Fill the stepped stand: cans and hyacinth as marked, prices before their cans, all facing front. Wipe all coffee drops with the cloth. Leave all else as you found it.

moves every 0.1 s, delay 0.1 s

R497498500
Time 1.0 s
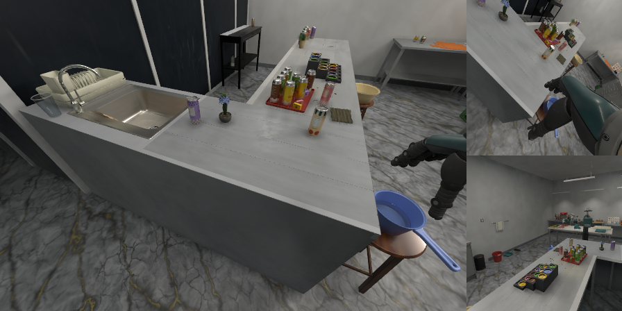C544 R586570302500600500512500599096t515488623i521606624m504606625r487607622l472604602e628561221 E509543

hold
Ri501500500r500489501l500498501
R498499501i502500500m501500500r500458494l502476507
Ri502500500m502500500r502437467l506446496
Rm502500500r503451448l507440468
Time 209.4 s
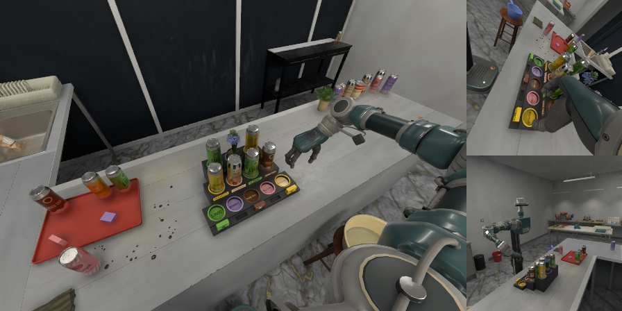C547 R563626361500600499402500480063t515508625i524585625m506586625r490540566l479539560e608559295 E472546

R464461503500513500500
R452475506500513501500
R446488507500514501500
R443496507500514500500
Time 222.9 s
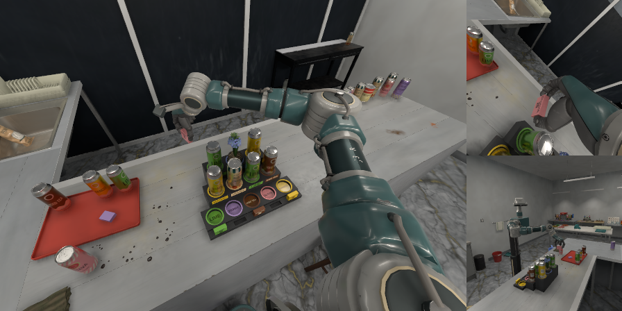C547 R456606373499600500435500576045t515515624i524575625m506575625r490542556l478542551e552559332 E472546

hold
hold
hold
hold
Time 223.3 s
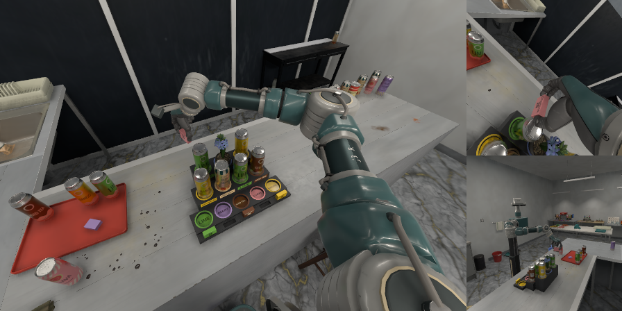C547 R455606373500600500434500576045t515515624i524575625m506575625r490542556l478542551e552559332 E472546

hold
hold
hold
hold
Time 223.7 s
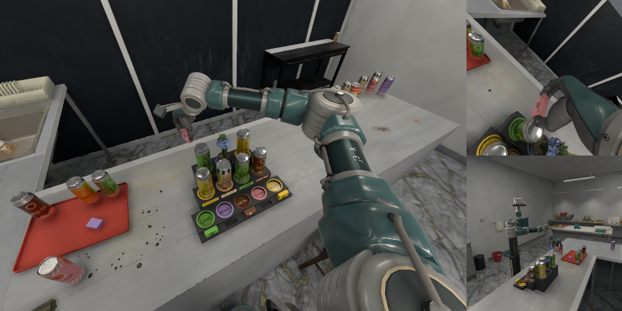C547 R457606374500600500435500576045t515515624i524575625m506575625r490542556l478542551e553559332 E472546

hold
hold
R511500493500496500500
R524501488500492500500
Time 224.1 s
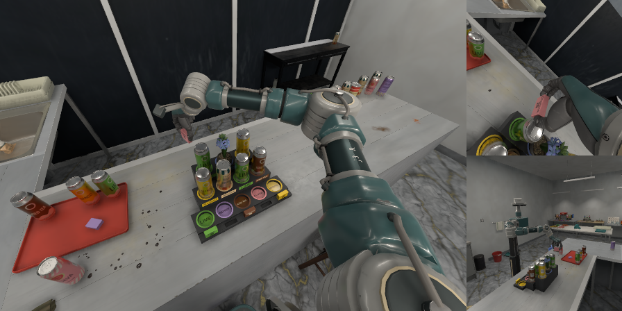C547 R457606374500600500434500575045t515515624i524575625m506576625r490542556l478542551e555559332 E472546

R538503483500488500500
R545504480500485500500
R549504478500484500500
R550504477500483500500
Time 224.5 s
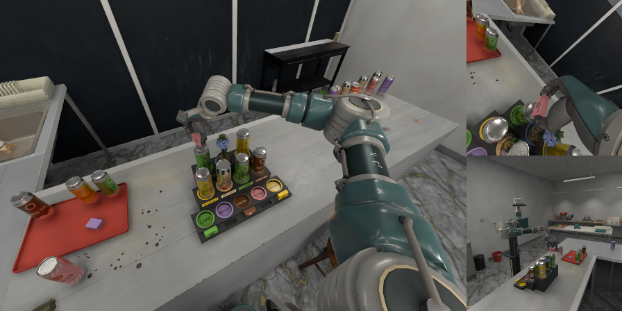C547 R473608367500600500422500562045t515515624i524575625m506575625r490542556l478542551e574560325 E472546

R551505476500482499500
R551505476500482499500
R551504476499483500500
R551505476499483500500
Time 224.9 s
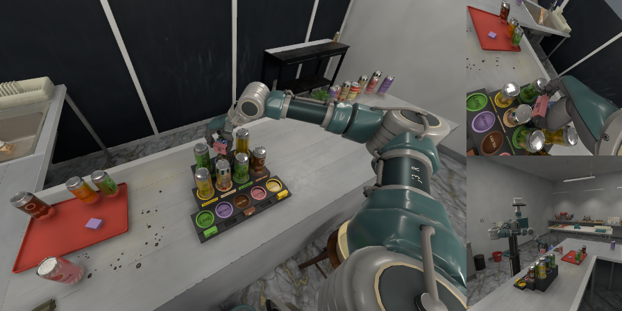C547 R494610359500600501409500541045t515515624i524575625m506575625r490542556l478542551e593561313 E472546

R552505477500482500500
R552505477500482499500
R551506477499482499500
R550509477500482500500
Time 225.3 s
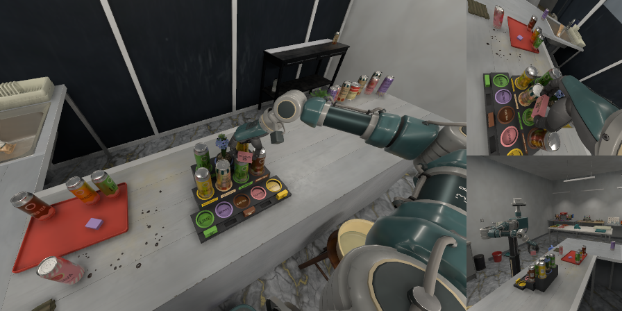C547 R512612351500600501402499521045t515515624i524575625m506575625r490542556l478542551e603560302 E472546

R546519479502483502500
R540529481505483503500
R528540486507483504500
R516547492508483505500
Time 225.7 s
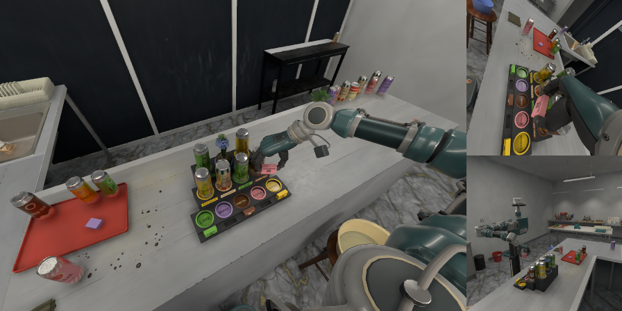C547 R533621343495600505400496493045t515515624i524575625m506575625r490542556l478542551e613556287 E472546

R507552496508482505500
R502553497509482505500
R500553498510483504500
R501552497510484504500
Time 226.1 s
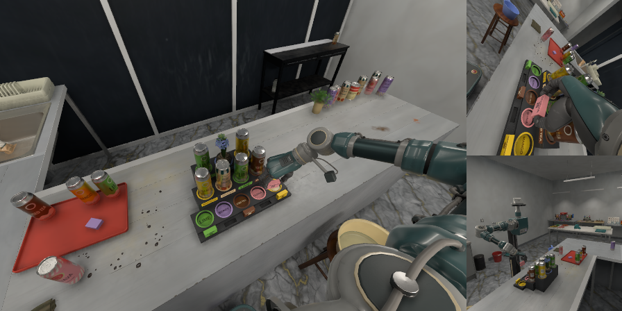C547 R535642342485598513405490469045t515515624i524575625m506575625r490542556l478542551e610559292 E472546

R501549497510485503500
R501545497509487502500
R500535498506492501500e488511518
R499525499
